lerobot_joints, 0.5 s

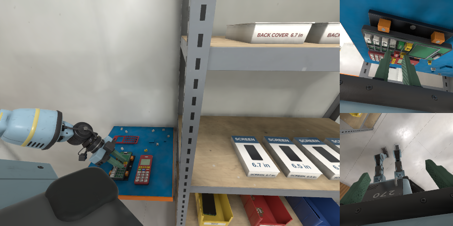R joints 121 31 -52 129 -52 115 -69, 264 -141 357, 0 0 -100, 0 -100 0, 110. L joints 59 107 -77 113 -37 33 -87, 327 468 48, 38 -50 -77, 80 60 1, 23. Torso joints 457. Base. Head 39 32. Camera 152 56 546, 66 54 -52, 63 -78 0
{"right_j1.pos": 120.8, "right_j2.pos": 30.6, "right_j3.pos": -52.0, "right_j4.pos": 129.1, "right_j5.pos": -52.2, "right_j6.pos": 115.5, "right_j7.pos": -69.5, "right_grip.pos": 100, "left_j1.pos": 59.4, "left_j2.pos": 107.1, "left_j3.pos": -77.5, "left_j4.pos": 113.4, "left_j5.pos": -37.5, "left_j6.pos": 32.8, "left_j7.pos": -87.3, "left_grip.pos": 21, "t1.pos": 457.3, "forward.pos": 0.0, "left.pos": 0.0, "turn_left.pos": 0.0, "pan.pos": 39.0, "tilt.pos": 31.5}

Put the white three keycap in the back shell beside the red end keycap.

{"right_j1.pos": 120.7, "right_j2.pos": 30.6, "right_j3.pos": -52.0, "right_j4.pos": 129.1, "right_j5.pos": -52.2, "right_j6.pos": 115.5, "right_j7.pos": -69.5, "right_grip.pos": 100, "left_j1.pos": 56.4, "left_j2.pos": 108.9, "left_j3.pos": -72.5, "left_j4.pos": 114.8, "left_j5.pos": -41.4, "left_j6.pos": 32.6, "left_j7.pos": -79.8, "left_grip.pos": 21, "t1.pos": 457.3, "forward.pos": 0.1, "left.pos": -0.1, "turn_left.pos": 0.0, "pan.pos": 39.0, "tilt.pos": 31.5}
